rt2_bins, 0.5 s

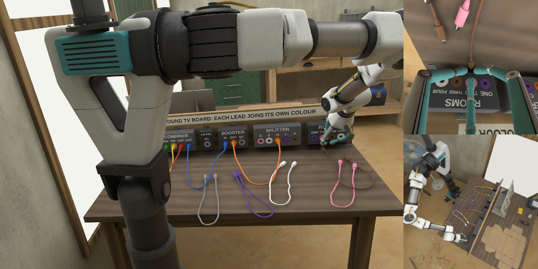R 664 -480 63, 55 17 -82, 13 95 29, 15, tips 0 -14 199, 12 7 200, -12 7 200. Base. Camera -497 -338 616, 87 29 -40, 27 -96 -11

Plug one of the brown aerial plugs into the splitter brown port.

0 128 126 96 128 128 128 240 128 131 128 125 127 128 131 126 128 128 128 128
